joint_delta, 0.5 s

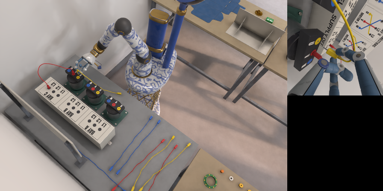R joints 39 21 -42 140 113 72 -151, 352 -355 214, 89 -28 -35, 33 -11 94, 19, tips 0 28 100, 13 2 145, -11 1 142. Torso joints 511. Base. Camera 1003 319 1488, -47 -13 -87, -42 91 8

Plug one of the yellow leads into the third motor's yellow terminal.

R493523518492541511487485t500500500i486499494m515498492 B500500500
